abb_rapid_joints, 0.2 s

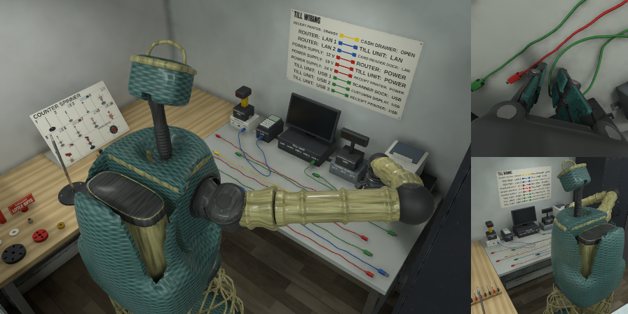R joints 117 65 38 101 -83 -62 -95, 685 -510 35, 0 0 -100, 83 56 0, 22. Torso joints 679. Base. Camera -584 -715 1314, 62 44 -65, 56 -83 -3
MoveAbsJ [117.1,65.0,38.1,101.0,-83.2,-61.7,-95.2], vmax, fine, tool0;
g_MoveTo 21.6;
Set_torso [679.3];
Set_base [0.0,0.0,0.0];

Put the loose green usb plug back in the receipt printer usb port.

MoveAbsJ [118.5,65.2,38.0,101.4,-82.8,-62.9,-95.0], vmax, fine, tool0;
